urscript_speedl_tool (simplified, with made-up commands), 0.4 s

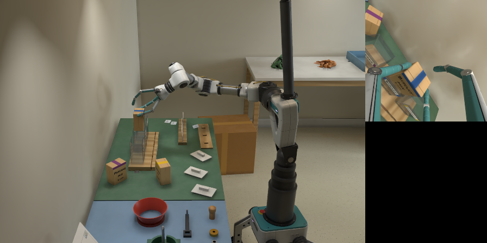R -254 884 2041, -83 55 0, -28 -42 86, 74, tips 0 -51 199, 24 15 197, -44 26 199. Base. Camera 1156, 0 43 90, 100 0 0

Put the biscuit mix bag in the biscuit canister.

speedl(in_tool([-0.071, -0.040, 0.058, 0.00, 0.00, 0.00]), a=5)
rq_move(169)
set_thumb([0.000, 0.000, 0.000])
set_index([0.000, 0.000, 0.000])
set_middle([0.000, 0.000, 0.000])
set_base([0.000, 0.000, 0.000])
